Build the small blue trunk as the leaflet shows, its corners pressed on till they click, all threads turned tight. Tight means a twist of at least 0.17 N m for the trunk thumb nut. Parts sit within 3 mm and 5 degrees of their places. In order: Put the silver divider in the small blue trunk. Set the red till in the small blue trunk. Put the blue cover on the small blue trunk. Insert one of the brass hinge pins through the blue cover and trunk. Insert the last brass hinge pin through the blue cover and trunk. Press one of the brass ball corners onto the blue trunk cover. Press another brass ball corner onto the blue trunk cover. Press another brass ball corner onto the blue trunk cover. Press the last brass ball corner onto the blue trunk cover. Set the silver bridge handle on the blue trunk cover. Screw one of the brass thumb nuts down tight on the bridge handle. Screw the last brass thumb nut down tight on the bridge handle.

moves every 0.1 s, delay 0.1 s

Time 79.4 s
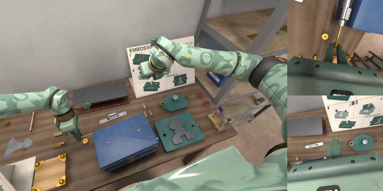C551 R504602367481587546592499539000e585560325 L428644313515594469537466413011e395548279

L514499506
L515499507
L515499507
L515499507
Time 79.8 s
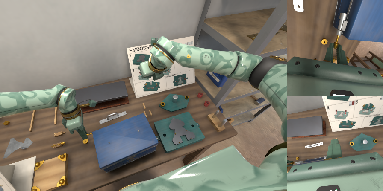C551 R504602367481587546592499539000e585560325 L434644316514594469537466413011e398549281

L511499505
L507498503
hold
hold
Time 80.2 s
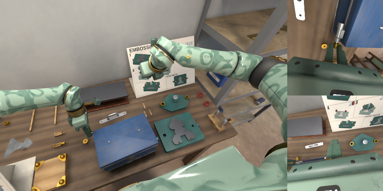C551 R504602367481587546592499539000e585560325 L438644318514594470537466413011e402550283

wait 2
L501499500
L503499501
L504499501
hold
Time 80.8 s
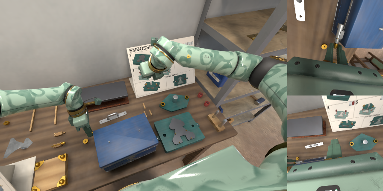C551 R504602367481587546592499539000e585560325 L439644318515594470537466414011e402550283

hold
L501500500500500500517
hold
hold
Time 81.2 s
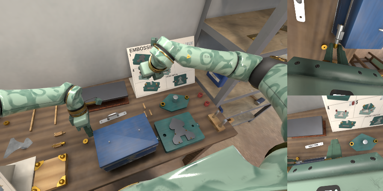C551 R504602367481587546592499539000e585560325 L439644319515594470537466414027e403550283

L500500499
R499500499500499500500 L499499499
R497501497500496500500e501497501 L498493499
R493504494500491500510e502494501 L498485499500498499500
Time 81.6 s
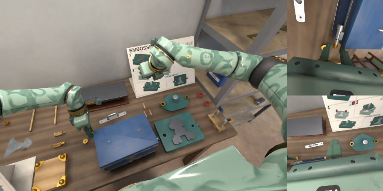C551 R504602366480587546591500541000e585560325 L439644318515594469537466414028e403550283

R487508488500483500508e502498500 L494475499502493499500
R481512482500475500500 L489467499505486498505
R475517477499467500504 L483461499507476497500
R472519474499463500512 L478456501510467496505
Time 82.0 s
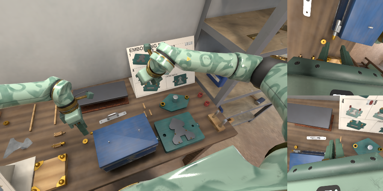C551 R498607361468587537575499566010e586559325 L436632318521595477549470419033e394543279

R472520472500461499500 L475452502512462497500
R473520471500461499506 L472450502513461499504
R473519472499461500500 L468452501514460501500
R475519473499462500504 L464458501513460503500e477477452
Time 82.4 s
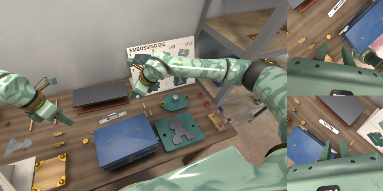C551 R486616349454588513527499596024e582563325 L424610319528596511586480453041e375531260

R478518475500465500500 L456470500512460505500e482484456
R482515479500470500500 L448483498512461506500e486494460
R487510485500479500500 L444496496511462508500
R492505491500487500500 L444504495509464510503
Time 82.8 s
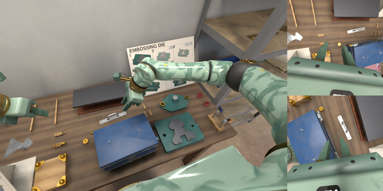C551 R476624339454588490478500598028e572565327 L403600319505592540599491507041e366525240

R498503496 L457510496507471509500
R500501499500499500503 L473512497504481506500
R501500500 L487509498502490504500
L496504499
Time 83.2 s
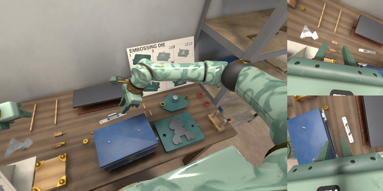C551 R475625338455588486471500596031e569565328 L387604318480587546591498542044e365528234

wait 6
L500500499
hold
hold
hold
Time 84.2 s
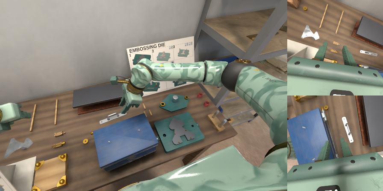C551 R475625338455588486471500596031e569565328 L387604317479587545590499543044e365529234

B500502501
B501507501
B501515500
B500523500
B500530500
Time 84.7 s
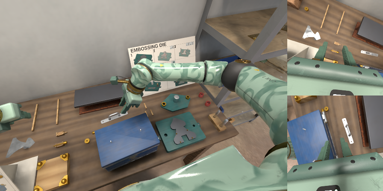C551 R475625338455588486471500596031e568565328 L386604317479587545590500543044e364529234

B501537500
B501543500
B501546500
B501550500
